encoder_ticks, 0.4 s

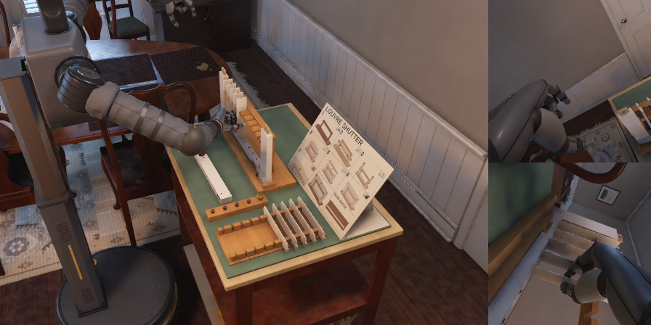R joints 58 24 -104 81 -53 -30 51, 622 5 144, 93 3 -35, -1 100 6, 0, tips 15 37 124, 16 57 126, 7 45 63, -10 43 55, -22 42 51. L joints 91 74 -72 131 53 -75 62, 517 285 493, 35 2 -94, -94 -5 -35, 43, tips 15 -7 124, 15 -86 125, 6 -43 74, -10 -40 66, -22 -39 59. Torso joints 900. Base. Camera 47 -1435 1191, 30 72 -63, 92 -39 -1
2707,2326,862,2966,1447,1710,2627,0,15,37,124,16,57,126,7,45,63,-10,43,55,-22,42,51,3088,2889,1229,3538,2652,1190,2756,43,15,-7,124,15,-86,125,6,-43,74,-10,-40,66,-22,-39,59,900,0,0,2048

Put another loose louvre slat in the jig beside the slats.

2707,2326,862,2966,1447,1710,2627,6,15,31,124,15,61,126,7,44,66,-10,41,59,-22,41,54,3088,2889,1229,3539,2652,1190,2756,43,15,-7,124,15,-86,125,6,-43,74,-10,-40,66,-22,-39,59,900,0,0,2048
